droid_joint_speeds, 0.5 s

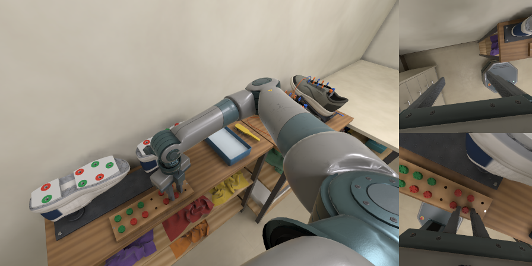R joints 76 39 -99 128 70 -83 74, 440 -149 31, 0 0 -100, 29 -96 0, 30. L joints 134 86 -116 115 100 -104 30, 427 533 295, 0 0 -100, 0 -100 0, 128. Torso joints 727. Base. Head -33 44. Camera 123 -44 648, 60 -40 -69, -55 -83 0

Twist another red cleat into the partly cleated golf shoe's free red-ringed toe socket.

[0.00, -0.01, 0.00, -0.01, 0.00, 0.00, 0.00, 1.00, 0.00, 0.00, 0.00, 0.00, 0.00, 0.00, 0.00, 0.00, 0.000, 0.000, 0.000, 0.000, 0.00, 0.00]
